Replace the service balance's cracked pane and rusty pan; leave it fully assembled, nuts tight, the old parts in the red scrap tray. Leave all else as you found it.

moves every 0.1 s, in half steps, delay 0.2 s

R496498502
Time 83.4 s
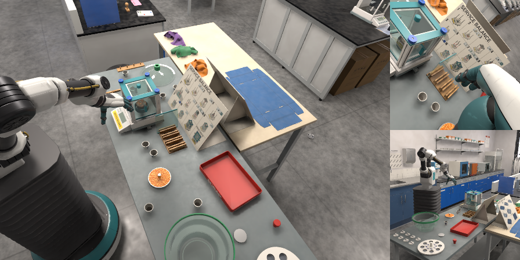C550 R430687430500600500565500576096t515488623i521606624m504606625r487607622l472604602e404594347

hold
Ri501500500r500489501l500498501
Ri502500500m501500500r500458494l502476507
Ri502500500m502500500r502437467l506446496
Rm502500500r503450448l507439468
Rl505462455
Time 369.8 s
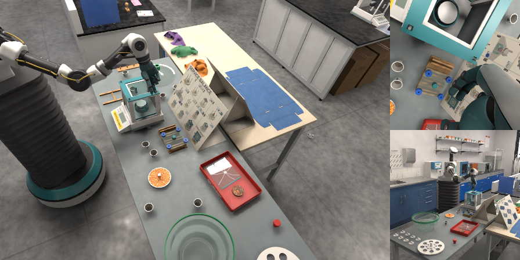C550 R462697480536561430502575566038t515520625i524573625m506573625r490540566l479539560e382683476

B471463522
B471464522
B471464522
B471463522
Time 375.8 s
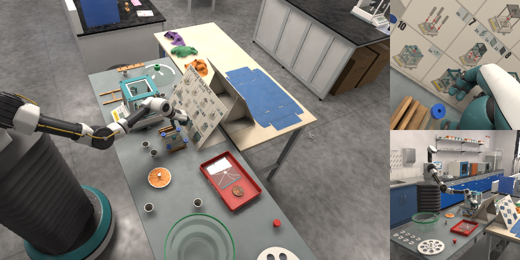C550 R495755478500600500589500545038t515520625i524574625m506573625r490540566l479539560e413704412

hold
R496522500
R495546503
R493554504
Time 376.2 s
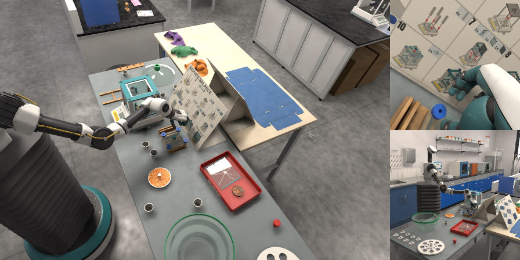C550 R495756478500600500589500545038t515520625i524574625m506573625r490540566l479539560e412705413

R496536502
R497518499
hold
hold
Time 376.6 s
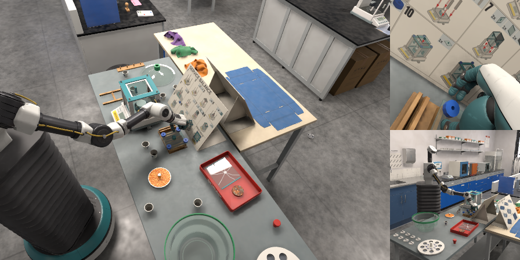C550 R494764479500600500589500545038t515520625i524574625m506573625r490540566l479539560e410705416

R496496497t500507500i500495500m500496500
hold
Ri500495500m500496500
Rt500505500i500495500m500496500
Rt500505500i500495500m500496500
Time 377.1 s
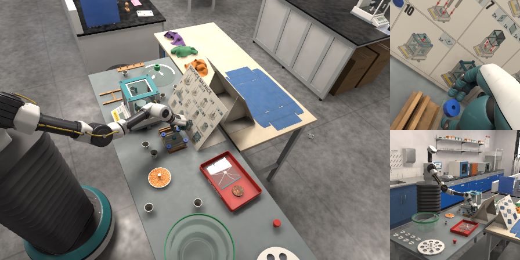C550 R494765479500600500589500545030t515525625i524570625m506570625r490540566l479539560e410705417

Rt500505500i500495500m500496500
Rt500502500i500495500m500496500
Rt500500499i500501500m500498500
Rt501508498i499497499m500498499r500500499l500500499
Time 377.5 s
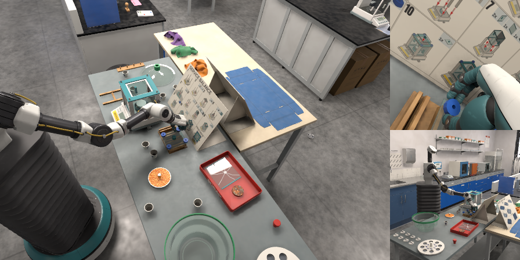C550 R494765479500600500589500545022t515529625i524565626m506566625r490540566l479539560e410705417

Rt501515496i499494498m500496498r500500497l501500497
Rt502520494i499491497m500494497
Rm500493497r500500497l501501497
Rt502517495r500500497l501500497
